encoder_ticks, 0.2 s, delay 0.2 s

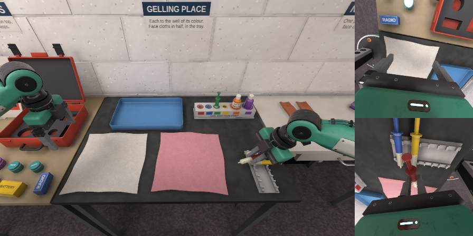R joints 65 73 -76 126 84 -68 -55, 457 -279 869, 10 31 -95, -95 -25 -18, 16. L joints 54 67 -42 115 84 -108 -48, 495 393 966, 0 0 -100, 100 1 0, 110. Torso joints 591. Base. Head 0 44. Camera 136 0 1386, 72 0 -70, 0 -100 0
2785,2875,1181,3485,3008,1274,1427,16,2662,2810,1565,3359,2999,822,1505,110,591,0,0,2048,2049,2550

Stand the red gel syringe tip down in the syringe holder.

2829,2761,1173,3474,2863,1189,1414,11,2662,2811,1566,3360,2999,823,1505,110,591,0,0,2048,2049,2549
